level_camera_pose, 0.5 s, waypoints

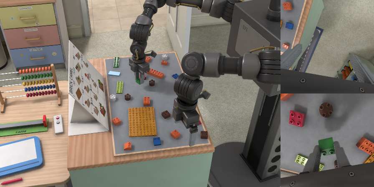R -27 1159 1453, 0 100 1, 65 0 -76, 31. L 140 941 878, 0 100 0, 34 0 -94, 110. Base. Camera 2035, -1 65 76, 100 2 0
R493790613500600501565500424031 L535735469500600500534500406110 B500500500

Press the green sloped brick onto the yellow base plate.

R502792577500600500599500485000 L535735470500600500534500406110
